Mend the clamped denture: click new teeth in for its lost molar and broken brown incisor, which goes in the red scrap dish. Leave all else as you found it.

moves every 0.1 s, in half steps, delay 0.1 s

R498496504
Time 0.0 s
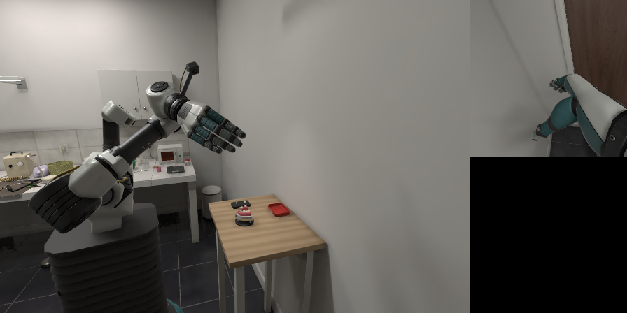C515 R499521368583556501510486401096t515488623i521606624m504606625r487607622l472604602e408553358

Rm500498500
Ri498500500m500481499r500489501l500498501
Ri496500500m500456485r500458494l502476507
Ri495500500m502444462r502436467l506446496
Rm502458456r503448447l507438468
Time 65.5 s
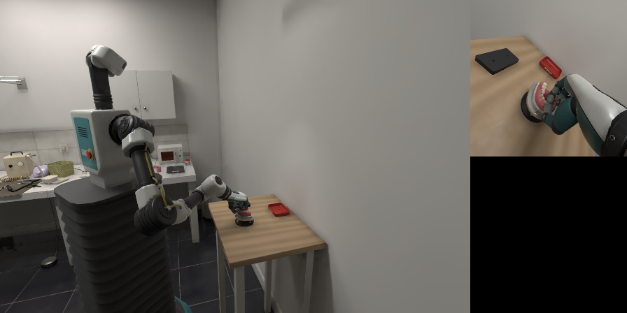C515 R503632487517598508587481545000t518537607i519552607m506544566r490542558l478541553e437586400

R501498504
Rt500504498i500497499m500500499
hold
R500502503
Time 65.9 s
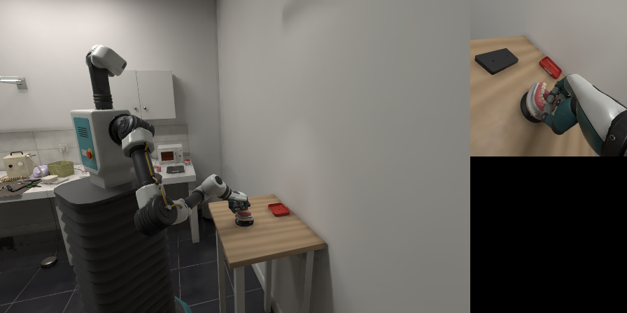C515 R504632487516598508587482545000t518536607i519552607m506544565r490542558l478541553e438585400

R500500503
R503498503
R501496501
R501498501
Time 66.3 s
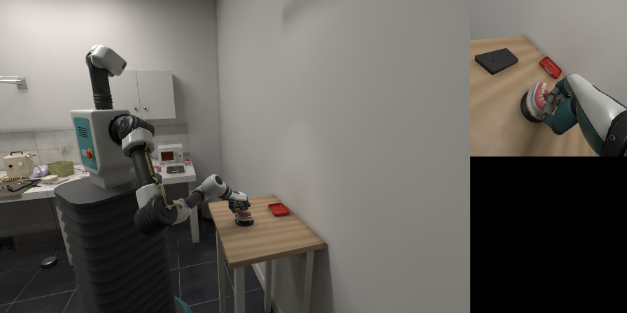C515 R504632487516598508587482545000t518536607i519552608m506544565r490542558l478541553e438585400

hold
hold
Rt500503498i500499499
R500498503t500501500
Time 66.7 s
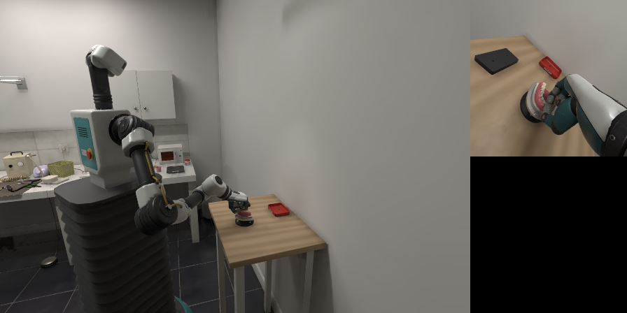C515 R504632487516598508587482545000t518536607i519552608m506544565r490542558l478541553e438585400

Rt500499500i500501500
Rt500497500i500503500
Rt500494500i499506500
R497498503t498482499i497518500m500500502r500499503l500500502
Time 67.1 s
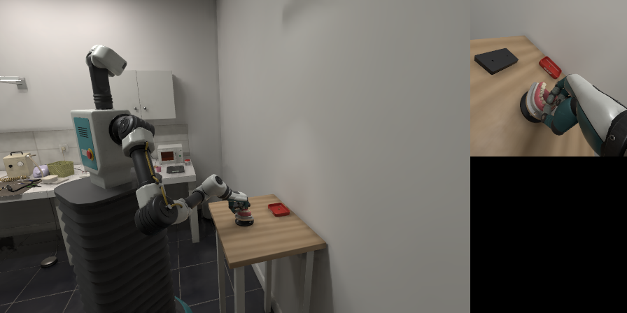C515 R504632487516598508587482545000t518534607i519553608m506544565r490542558l478541553e438585400

Rt497480505i496527506r500498503l500500503
Rt496481510i497526511m500499507r500497504l501498505
Rt498487509m500500506r500499503l501498503
Rt499493505m500500506l501499503
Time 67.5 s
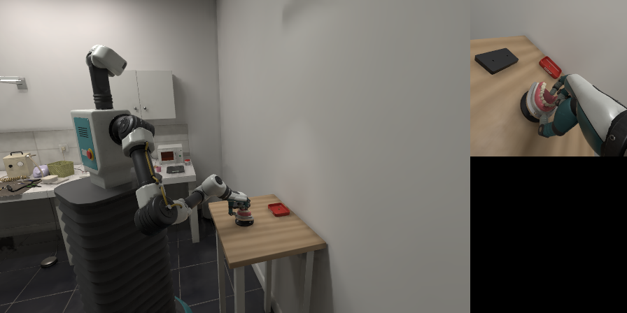C515 R503632487517598508587482545035t515513614i515582616m506543570r490539562l479540557e438585400

Rt500497502r500500502
Rr500500502
R500498503m500500501l500500501
Rr500501501
R500496503
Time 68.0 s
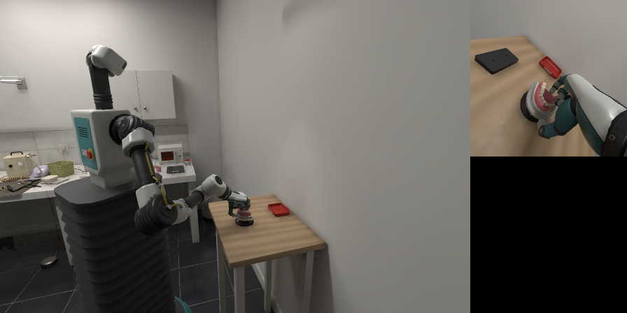C515 R504632487516598508587482545041t515508618i515585619m506544574r491539565l479539559e438585400

R500488503
R498476504
R498466504503500497500
R500456508506502492500
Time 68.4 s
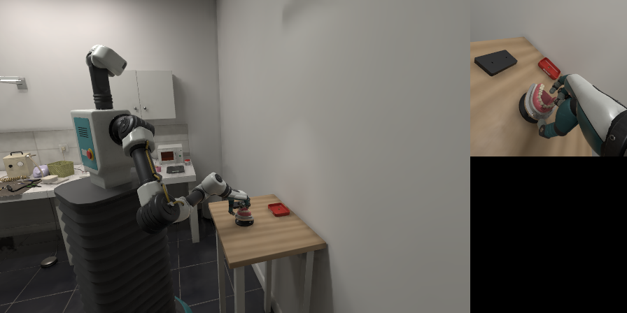C515 R504629487517598508587481545041t515508618i515585619m506544574r491540566l479539560e440582399

R500446518511504485500
R503440530517506477500
R505442541521506473500
R508448551522504470500
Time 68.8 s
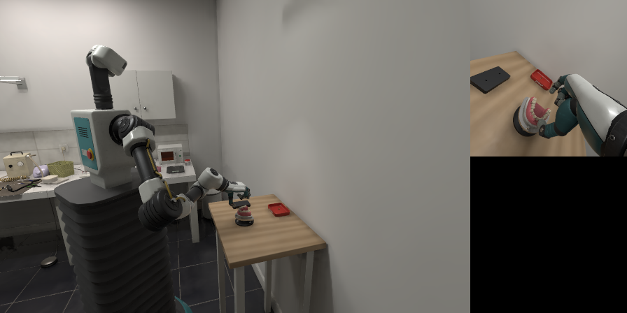C515 R505618491529594517586467540041t515508618i515585619m506544574r491540566l479539560e443579397

R511458560520502469500
R513464566520502469500
R513472569520500469500
R514476570520498469500
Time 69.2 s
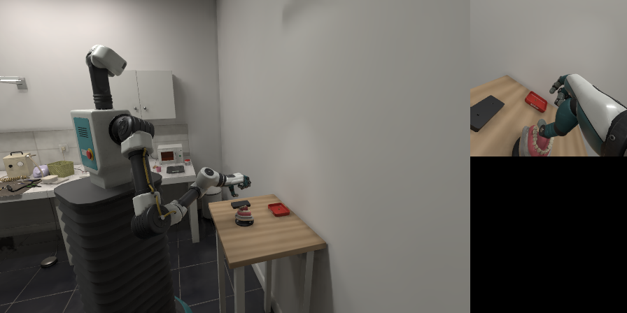C515 R508609503548582529577444531041t515508618i515585619m506544574r491540566l479539560e429596410

R513482563516496470500
R512484556511494474500
R508490542508494482500
R505492530506494486500
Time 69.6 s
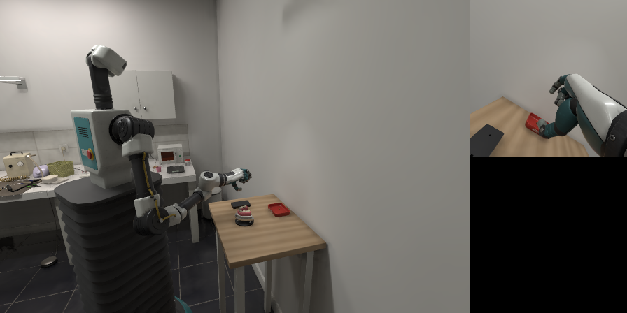C515 R511606516562568538563427527041t515508618i515585619m506544574r491540566l479539560e423605424

R502494517
hold
hold
hold
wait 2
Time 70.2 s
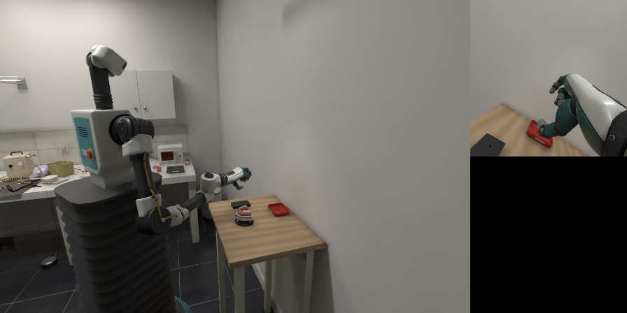C515 R512605518565564541559424527041t515508618i515585619m506544574r491540566l479539560e424605426

R497498500
hold
hold
hold
hold
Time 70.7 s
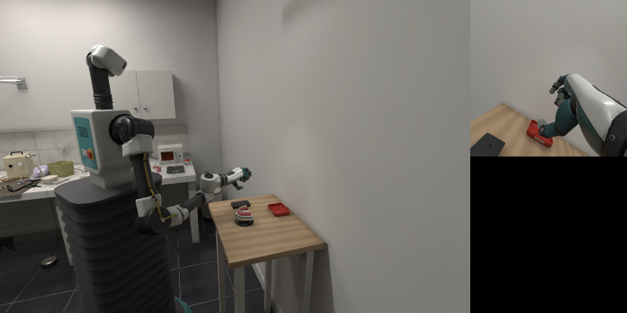C515 R512605518564565541559424527041t515508618i515585619m506544574r491540566l479539560e424605426

hold
hold
hold
hold
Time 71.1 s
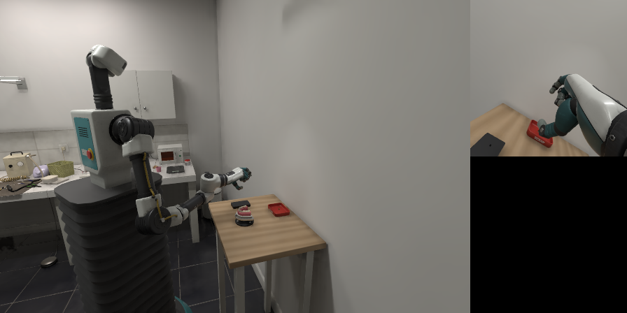C515 R512605518564565541559424527041t515508618i515585619m506544574r491540566l479539560e424605426

hold
hold
hold
hold
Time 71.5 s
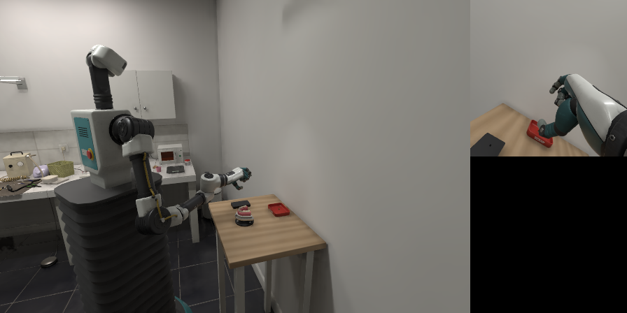C515 R512605518564565541559424527041t515508618i515585619m506544574r491540566l479539560e424605426

done
